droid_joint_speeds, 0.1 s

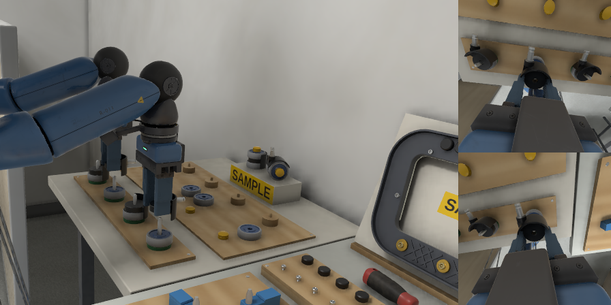R joints -5 -12 124 0 -112 5, 346 -192 89, 0 0 -100, 1 -100 0, 41. L joints -29 -7 119 0 -113 26, 344 69 93, 0 0 -100, -6 -100 0, 40. Torso joints 755. Base. Camera 19 -932 417, 52 81 -27, 85 -52 7

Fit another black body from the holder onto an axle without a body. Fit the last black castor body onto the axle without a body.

[-0.01, -0.06, -0.10, 0.00, 0.17, 0.01, 0.99, 0.04, -0.02, -0.05, 0.00, 0.07, -0.45, 0.67, 0.000, 0.000, 0.000, 0.00]
